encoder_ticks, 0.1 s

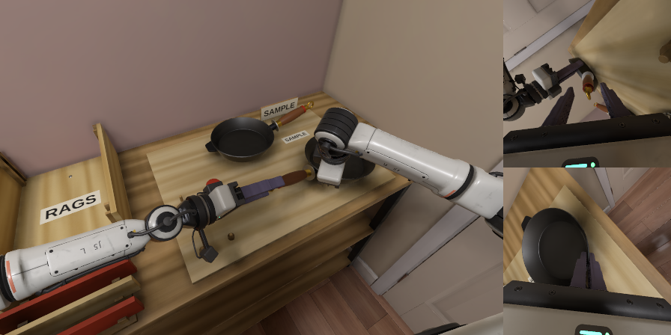R joints 45 47 -52 102 -144 101 168, 506 -360 39, 23 -37 -90, -72 55 -41, 5. L joints 59 21 -93 88 -64 1 -173, 491 -167 86, 31 -91 -26, 37 37 -85, 60. Torso joints 371. Head -16 46. Camera 147 -22 541, 67 -19 -72, -27 -96 0
2560,2581,1452,3205,411,3196,3963,5,2717,2291,986,3045,1317,2054,79,60,371,1868,2573

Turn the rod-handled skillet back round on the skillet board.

2560,2582,1455,3202,419,3194,3958,0,2716,2292,988,3044,1315,2055,77,63,371,1869,2572
